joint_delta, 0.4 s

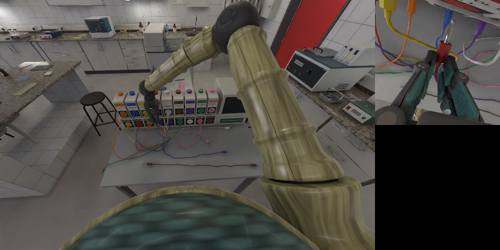R joints 118 -4 44 87 -48 -52 62, 735 168 183, -2 0 -100, 0 -100 0, 15. Torso joints 730. Camera 130 -5 777, 67 -5 -74, -7 -100 0

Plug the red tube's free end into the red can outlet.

R498499498496499503500485
